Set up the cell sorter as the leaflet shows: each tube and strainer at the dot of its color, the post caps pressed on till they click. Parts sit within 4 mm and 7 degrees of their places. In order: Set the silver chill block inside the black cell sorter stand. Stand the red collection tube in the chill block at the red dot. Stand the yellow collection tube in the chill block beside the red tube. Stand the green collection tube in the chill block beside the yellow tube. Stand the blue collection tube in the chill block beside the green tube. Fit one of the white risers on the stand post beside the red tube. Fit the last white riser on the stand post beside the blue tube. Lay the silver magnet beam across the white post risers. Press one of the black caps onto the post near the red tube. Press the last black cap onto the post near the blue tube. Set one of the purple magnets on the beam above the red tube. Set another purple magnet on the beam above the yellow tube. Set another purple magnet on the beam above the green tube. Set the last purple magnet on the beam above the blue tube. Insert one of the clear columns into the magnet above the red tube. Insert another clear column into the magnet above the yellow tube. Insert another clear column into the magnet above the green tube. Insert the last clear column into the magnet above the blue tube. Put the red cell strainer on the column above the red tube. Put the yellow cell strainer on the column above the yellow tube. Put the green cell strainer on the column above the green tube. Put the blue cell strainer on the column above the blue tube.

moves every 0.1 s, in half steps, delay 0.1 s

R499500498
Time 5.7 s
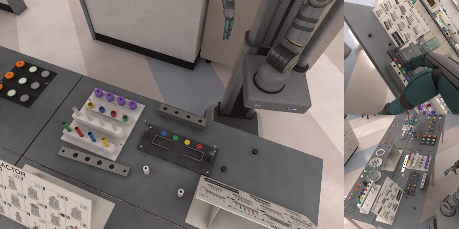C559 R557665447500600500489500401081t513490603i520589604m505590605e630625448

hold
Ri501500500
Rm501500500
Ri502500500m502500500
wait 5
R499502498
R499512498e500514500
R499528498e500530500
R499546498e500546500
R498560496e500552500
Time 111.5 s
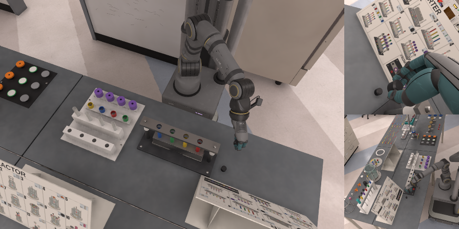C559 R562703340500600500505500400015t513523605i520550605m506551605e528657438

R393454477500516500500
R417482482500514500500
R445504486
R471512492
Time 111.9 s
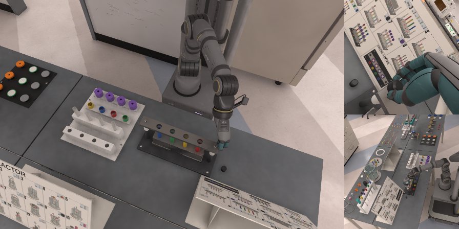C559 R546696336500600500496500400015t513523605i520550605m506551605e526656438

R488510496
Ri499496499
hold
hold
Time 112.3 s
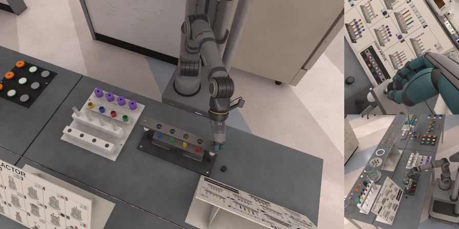C559 R544698335500600500496500400015t513523605i520551606m506551605e526657438

hold
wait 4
R498502501t502514496i499492498m499494498
R498506501497500497500t503522493i498489496m499490496
R498510501t503524491i498488495m499489495
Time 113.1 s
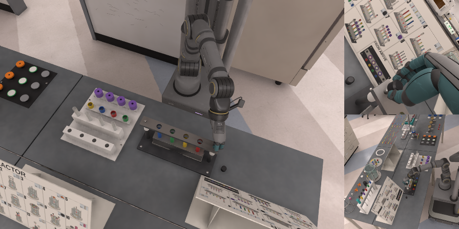C559 R544698335500600500496500400014t513524605i520550606m505550605e526656439

R498510501497500497500t503524491i498487495m500489495
R497510499
R497510499
R497510499
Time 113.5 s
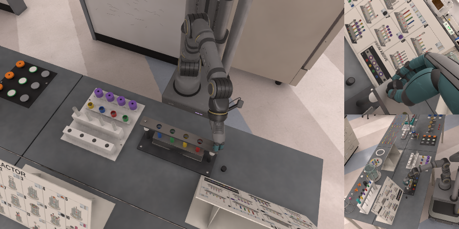C559 R544700335501600498496498400013t514524604i521550605m506550605e526656440

R498512501
R498512501
R498514501
R500516500m498488494
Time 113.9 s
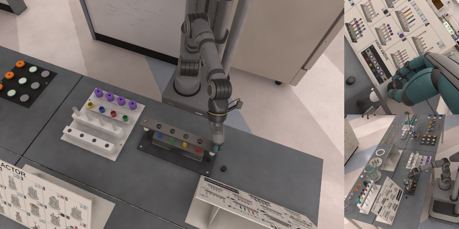C559 R544701336501600498495498400013t514524604i522550606m506550605e526656440

R499514498
R499512498
R497516499
R497516499
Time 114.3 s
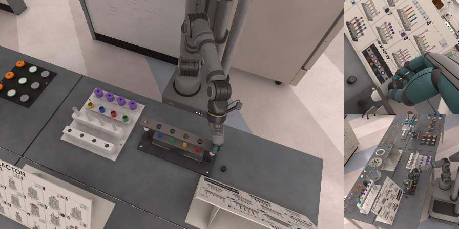C559 R544703336501600498496498400013t514524604i521549605m504549605e526656440

R497516499
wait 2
R499508498t501518494i497491497m500492497
R499502498t500506499i499497499m500497499
R499500498t500499500i500501500m500501500
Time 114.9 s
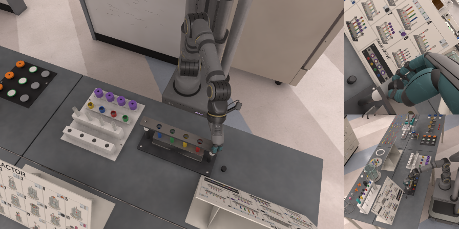C559 R544703336502600497496498400013t513524604i521550605m504549605e526656440

R497498499m500501500
R498488501t501499500i500502500m500502500
R498474501t501499500i500502500m500502500
R500452504t500495500i500507500m500506500
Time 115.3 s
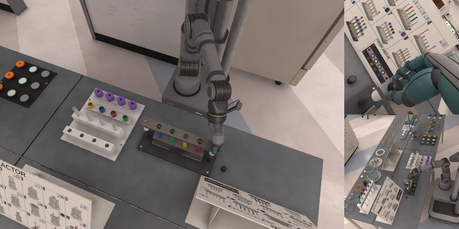C559 R544702336501600498496498400018t514521605i521552606m504552605e526656440

R506436510t499489499i500513499m501512500
R525442535t499488500i499515500m501515501
R549460562500502500500t499493500m501511500
R569494584i499505500
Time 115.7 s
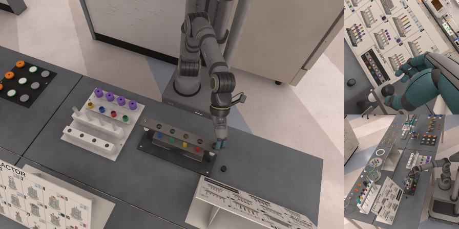C559 R546693338502600498495498400041t513511605i521565605m505565605e526656441

R578526589
R578558578503502501500
R570582560t500501500
R556602525504504500500
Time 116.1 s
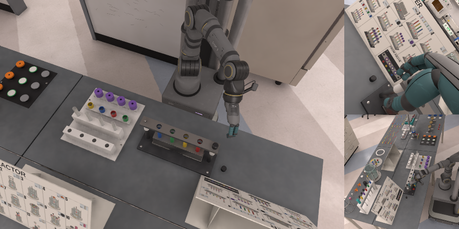C559 R559698352501600498494498400046t513510605i520568605m505568605e527656452

R539614489
R517614452
R498608427
R483596412500502500500
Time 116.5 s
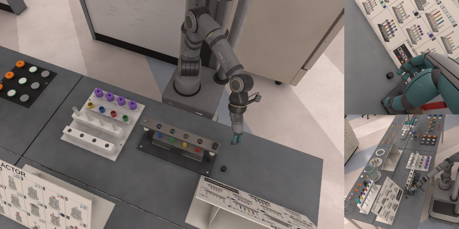C559 R565716351501600500493500400045t513511605i520568605m505568605e528656448

R476588404
R472578406
R471568413
R474552431500500500500
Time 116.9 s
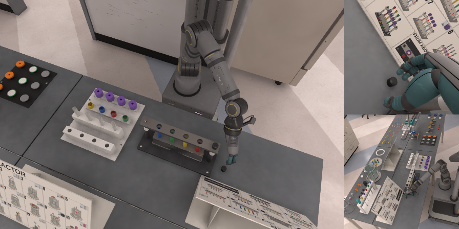C559 R562731336500600500492500400045t513511605i520568605m505568605e528658431

R480538450
R486522471
R492510486
hold
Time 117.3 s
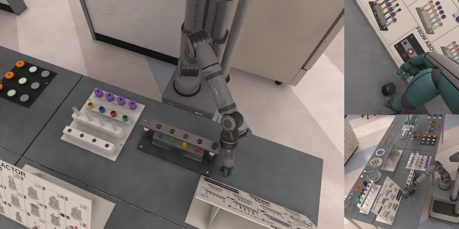C559 R559737328500600501492501400045t513511605i520568605m505568605e527662421

hold
hold
R497512499t500503500i500497500m500498500
R497522499t500505500i500495500m500495500
R496532500t500505500i500495500
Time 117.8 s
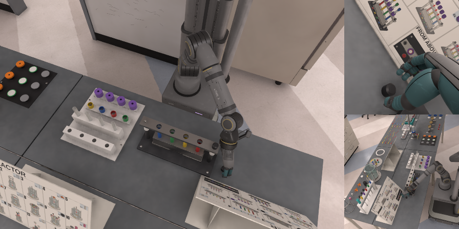C559 R559738327500600500492500400042t513512605i520567605m505567605e528662420

R498528501t500505500i500495500m501496500
R498518501t500504500i500495500m501496500
Rt500504500i500495500m500496500
Rt500504500i500495500m500496500
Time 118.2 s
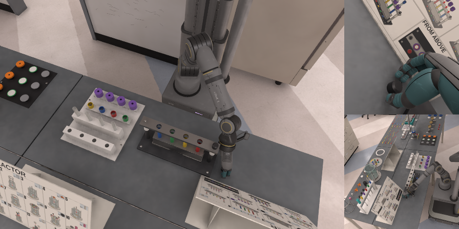C559 R559742327500600500492500400031t513517605i520560605m506561605e528663418

Rt500505500i500495500m500496500
Rt500505500i500495500m500496500
Rt500505500i500495500m500496500
Rt500505500i500495500m500496500
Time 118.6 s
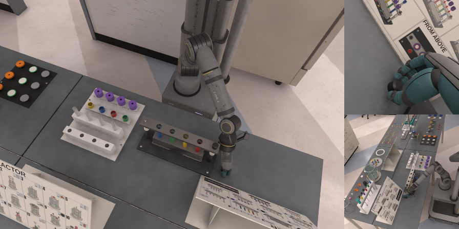C559 R559743327500600500492500400020t513523605i520554605m506556605e528663418

Rt500500499i500499500m500496501
Rm500496500
Rt500505499i499497499m500500499
Rt501511498i499495499m500499499
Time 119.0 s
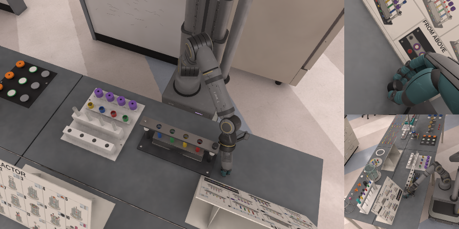C559 R559742327500600500492500400018t513522604i520553606m506553606e528663418

Rt501513498i499494499m500498499
Rt501510498m500496499
Ri499493498
R500490504t501508498i499494498
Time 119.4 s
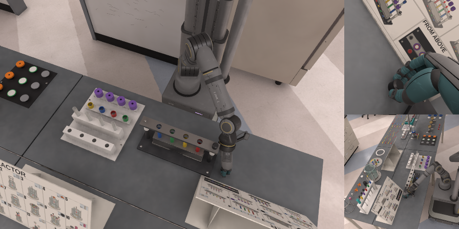C559 R559742327500600500492500400016t512525605i520553606m506554605e528663418

R505470511
R511446526500502500500t501508498m499497498
R517422547500504500500t501507498
R517408569500506500500m500497499
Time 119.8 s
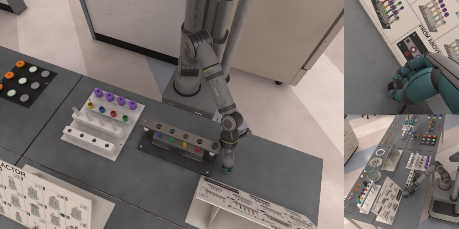C559 R560737330500600500491500400016t512525605i520552606m505554605e528662421

R513400585500508500500
R496402595500512500500t502509498
R473406598500516500500
R445416592502518499500t502508498
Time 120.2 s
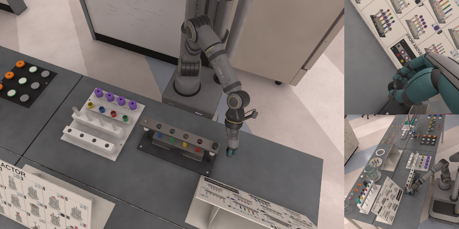C559 R562721343500600499486499401016t512525605i520552606m506554605e528657436

R419426583503520501500
R398436568503520501500
R382444555503518501500e487512585
R370452542502516499500
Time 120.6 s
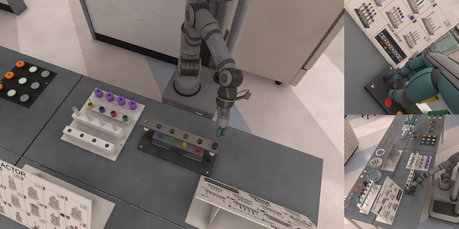C559 R549709357500600499476499403016t513525605i520552606m506553605e528657456

R366460531502514499500
R360464523500514500500
R359468515501514502500
R359470508501514502500
